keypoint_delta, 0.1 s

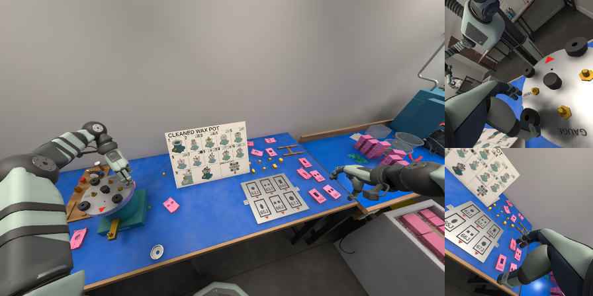R 394 423 274, 1 100 0, -9 0 100, 65, tips 13 1 105, 20 78 106, 6 78 106, -8 34 56. L -397 492 365, 0 100 0, -76 0 65, 64, tips 13 0 104, 20 -77 105, 5 -78 106, -9 -34 55. Base. Camera 1500, 0 67 74, 100 0 0

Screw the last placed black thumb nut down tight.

R500500500500499496499499505t500500500i500500500m500500500r500500499 L510500501509501491493500505t500499500i500500500m500500500r500500500 B500500500
